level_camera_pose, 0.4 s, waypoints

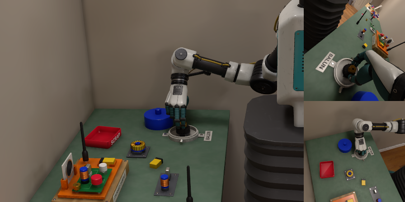R 61 774 1679, 0 100 0, -22 0 -97, 35, tips 15 22 125, 23 72 126, 6 72 125, -10 40 64, -22 39 57. Base. Camera 827, -2 38 93, 100 6 0
R515694670500600500478500403035t500500500i500500500m500500500r500500500l500500500 B500500500

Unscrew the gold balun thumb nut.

R516693670500600500478500403034i500499500r500500502l501500501
